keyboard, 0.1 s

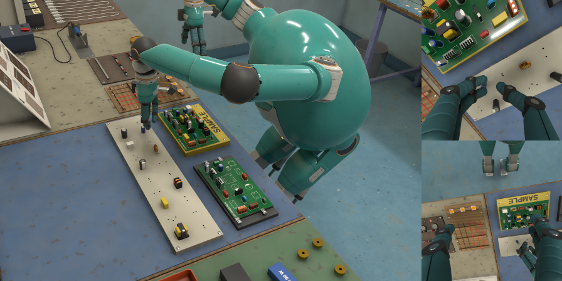R -26 627 1269, 0 100 0, 37 0 -93, 126, tips 0 -75 146, 12 74 147, -12 74 147. L -142 766 1066, 1 100 4, -10 4 -99, 15, tips 0 16 146, 12 -16 147, -12 -15 147. Base. Camera 834, 3 61 79, 100 -5 0

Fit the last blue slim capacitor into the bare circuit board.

L> a3 f7 w4 q1 x1
